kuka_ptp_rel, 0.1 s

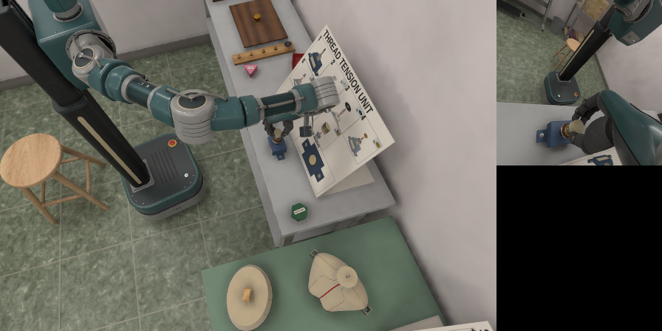R joints 105 62 -118 59 126 -110 -141, 463 -456 891, 1 0 -100, -73 68 -1, 16, tips 15 32 125, 24 62 125, 6 62 125, -10 43 56, -22 42 51. Torso joints 595. Base. Camera 190 -891 1690, 16 42 -89, 90 -44 -5

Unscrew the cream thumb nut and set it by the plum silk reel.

PTP_REL {A1 -0.19, A2 -0.21, A3 0.20, A4 -0.33, A5 -0.16, A6 -0.51, A7 -0.77}
GRIP(0.9)
